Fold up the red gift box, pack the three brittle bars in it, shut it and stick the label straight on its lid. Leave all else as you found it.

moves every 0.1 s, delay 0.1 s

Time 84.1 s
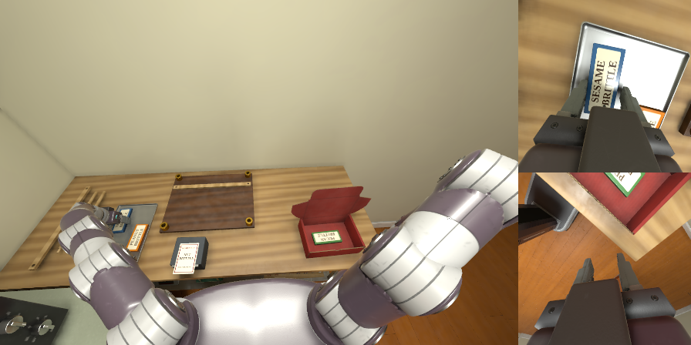C548 R598676303500600499558500582045e579553289 L333706358497594534599500511062e385619301

hold
L500498500500500501495
hold
L500498499501500500495
hold
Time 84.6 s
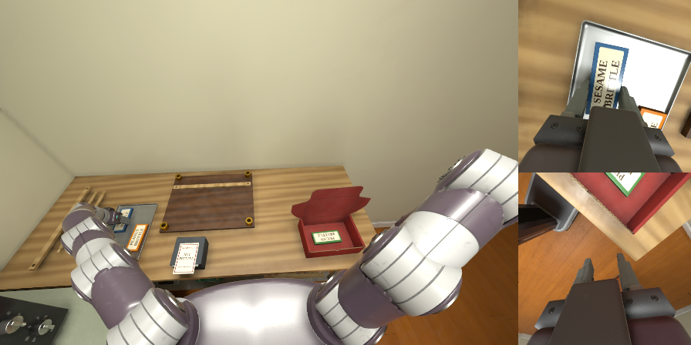C548 R598676303500600499558500582045e579553289 L333707358496594534599500512054e385621302

hold
L501499499
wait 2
L501486499
L501471499
L502454499
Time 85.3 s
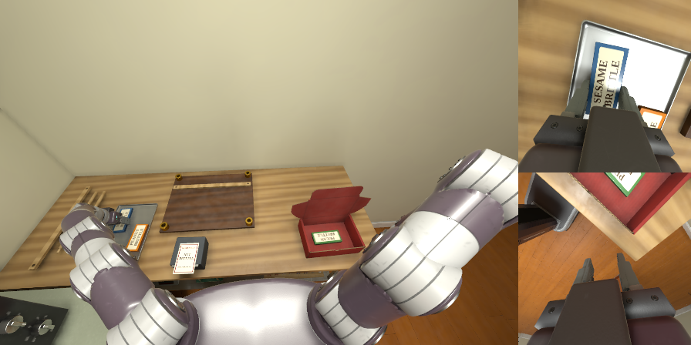C548 R598676303500600499558500582045e579553289 L333705358496594534599500512054e385619301

L507446498499502500500
L523450495498505500500
L542463492496508500500
L556478490495510500500
L561487489495511500500
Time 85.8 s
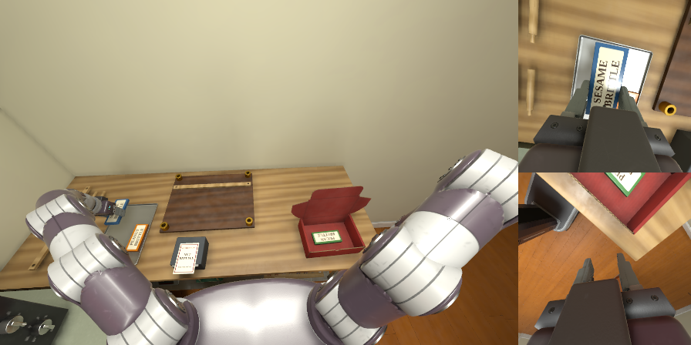C548 R598676303500600499558500582045e579553289 L342683357497594533600501506054e389592301

L563493488495512500500
L563494488495512500500
L562494488495512500500
L562494488495512500500
L562494489495512500500
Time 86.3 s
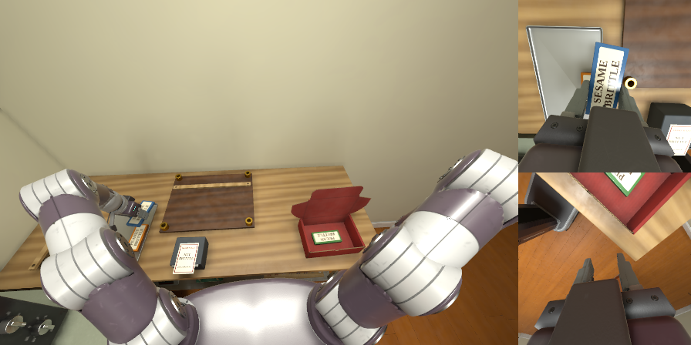C548 R598676303500600499558500582045e578553289 L372679351501597525599503486054e404573302

L563494489495512500500
L563494488495512500500
L562494488495512500500
L561495488495512500500
L561495488495512500500
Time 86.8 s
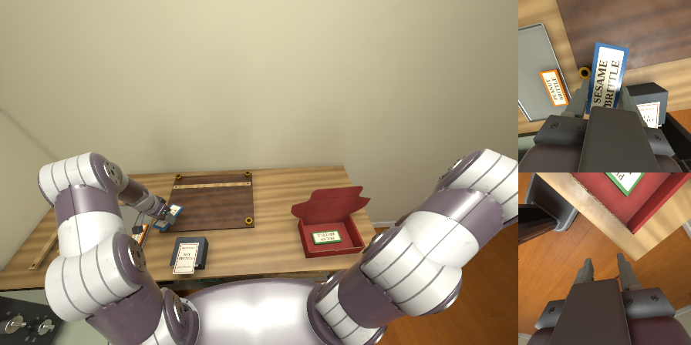C548 R598676303500600499558501582045e578553289 L404677346503599516594502466054e421563302

L562496489496512499500
L562497489498511499500
L562498489499511499500
L562499490500512499500
L562499490500512498500
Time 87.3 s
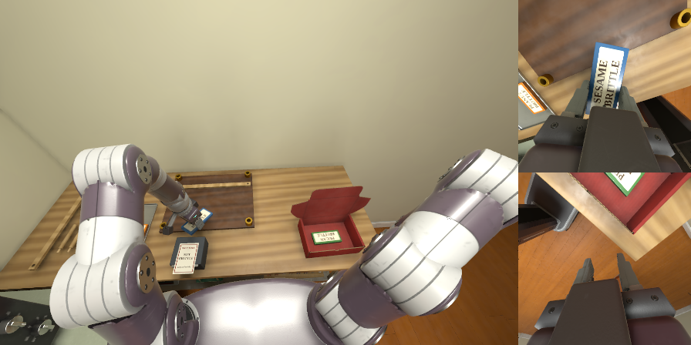C548 R598676303500600499558501582045e578553289 L435675341504599510585501448054e439557302

L561499489500512498500
L561500490501512498500
L561500490501512498500
L562499490500512498500
L562499491500512498500
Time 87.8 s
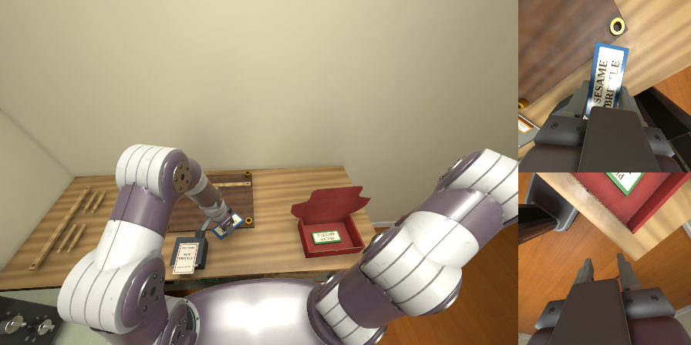C548 R598676303500600499558501582045e578553289 L467676336507599509573501431054e456557300

L562499490500511498500
L562499490501511498500
L562500490500512499500
L562500491500512498500
L562501494501512497500
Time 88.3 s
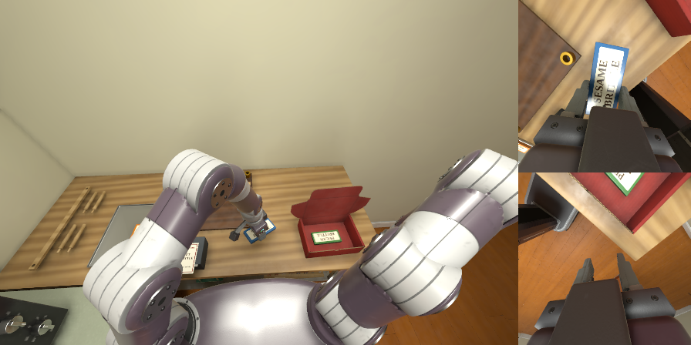C548 R598676303500600499558501582045e578552289 L499676331510599508557501418054e474559297

L562503498501512496500
L561507503501513495500
L561509507502513493500
L561510509503513492500
L561510510503512492500
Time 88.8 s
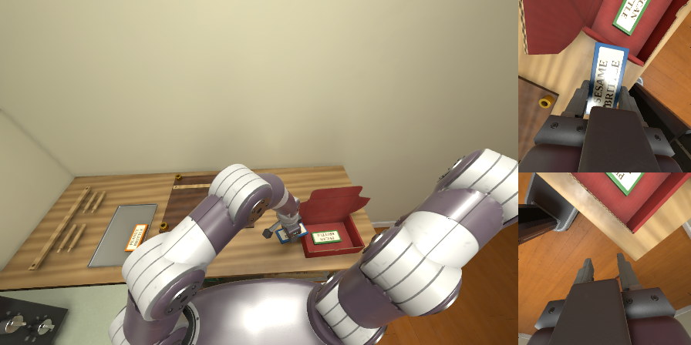C548 R597676303500600499558500582045e577552289 L530679331517598506538499408054e490568297

L559510510502512492500
Re500501500 L557510510502512493500e525533508
L551508509502511494500
L542507507502509494500
L532505505502507495500
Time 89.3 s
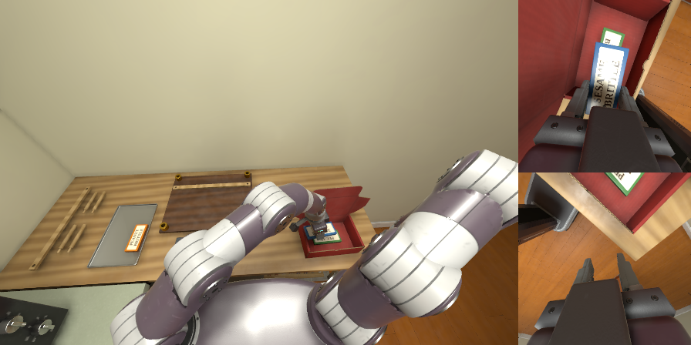C548 R597676303500600499558501582045e577553289 L559685336528596504518499402054e502585300

L523503503501505496500
L513501501
hold
hold
hold
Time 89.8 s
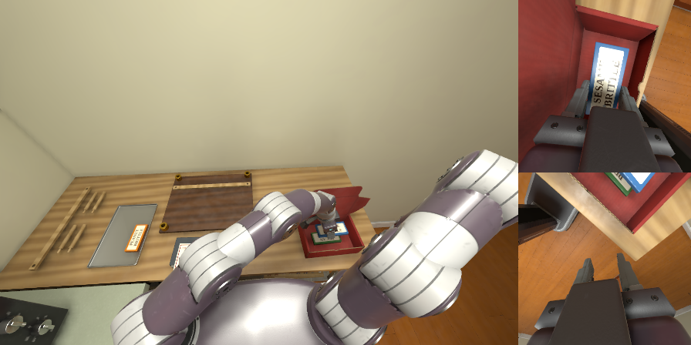C548 R597676303500600499558501582045e577553289 L570687338534594503510500401054e506593301

hold
hold
L498499499
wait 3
L498513499501501500500
L498528499
